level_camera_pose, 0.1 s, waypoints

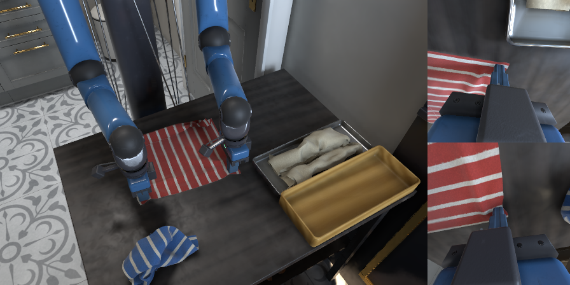R -197 777 478, 0 100 -1, 35 0 -94, 0. L 50 777 572, 1 100 -1, 35 -1 -93, 0. Base. Camera 790, 0 76 65, 100 1 0
R451694370500600499535500406000 L513694393501600499535499407000 B500500500

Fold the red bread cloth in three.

R451694370500600500536500407003 L513694393500600499536499407000
